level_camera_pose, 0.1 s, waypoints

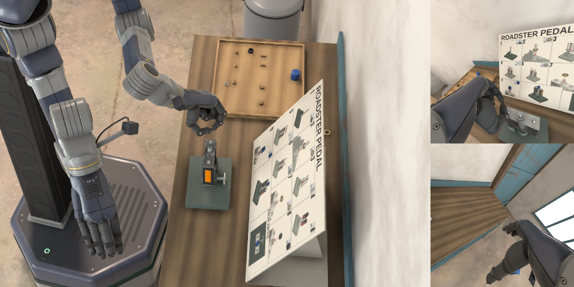R -197 1213 738, 0 100 0, 35 0 -94, 96, tips 15 -12 123, 21 106 124, 4 106 125, -13 107 122, -28 104 102. L 9 1352 1089, 28 92 -27, -81 7 -59, 0, tips 18 -35 107, 19 -55 109, 6 -45 63, -10 -43 56, -22 -42 51. Base. Camera 1524, 1 79 61, 100 -1 0
R451803434500600500535500406096t500500500i500500500m500500500r500500500l500500500 L502838522528592473419507441000t500500500i500500500m500500500r500500500l500500500 B500500500

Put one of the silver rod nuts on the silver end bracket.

R451803435 L502842520528592473419507441000t501490494i502509494
